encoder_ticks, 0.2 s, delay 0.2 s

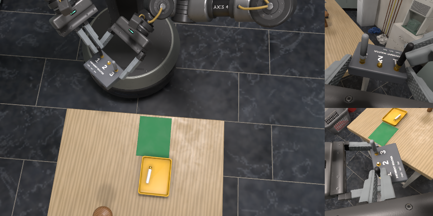R joints 100 12 -103 131 -57 -41 152, 452 34 183, 47 53 -70, 75 -67 0, 8. L joints 71 39 -122 136 42 -53 -129, 476 68 136, 71 -60 -38, -65 -76 0, 100. Torso joints 715. Camera 838 245 910, -30 -2 -95, -8 100 0
3189,2190,881,3543,1404,1582,3783,8,2860,2493,655,3590,2527,1449,575,100,715

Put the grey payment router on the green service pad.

3189,2189,880,3544,1403,1579,3786,21,2858,2493,656,3591,2529,1449,569,90,715
